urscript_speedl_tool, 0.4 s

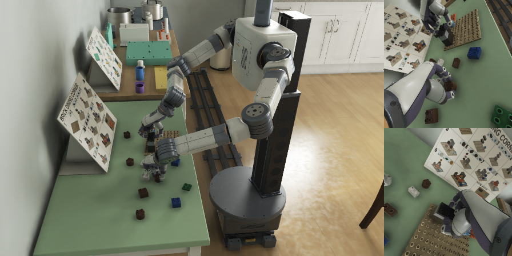R -158 858 1261, 1 100 -5, -100 0 -4, 15, tips 16 26 106, 17 68 107, 6 45 62, -10 43 56, -22 42 51. L -111 896 1056, 0 100 0, 56 0 -83, 24, tips 16 -27 124, 24 -65 125, 6 -67 125, -10 -41 57, -22 -41 52. Base. Camera 918, 1 53 85, 100 -3 0

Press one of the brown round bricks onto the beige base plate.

speedl(in_tool([0.000, 0.000, 0.000, 0.00, 0.00, 0.00]), a=5) # right
rq_move(180) # right
set_thumb([0.002, -0.026, 0.000]) # right
set_index([-0.003, 0.029, 0.001]) # right
set_middle([0.000, -0.003, 0.015]) # right
set_ring([0.001, -0.001, 0.011]) # right
set_little([0.001, -0.006, 0.008]) # right
speedl(in_tool([0.000, 0.000, 0.000, 0.00, 0.00, 0.00]), a=5) # left
rq_move(230) # left
set_thumb([0.000, 0.000, 0.000]) # left
set_index([0.000, 0.003, -0.003]) # left
set_middle([0.000, 0.000, 0.000]) # left
set_ring([0.000, 0.000, 0.000]) # left
set_little([-0.002, -0.004, -0.004]) # left
set_base([0.000, 0.000, 0.000])
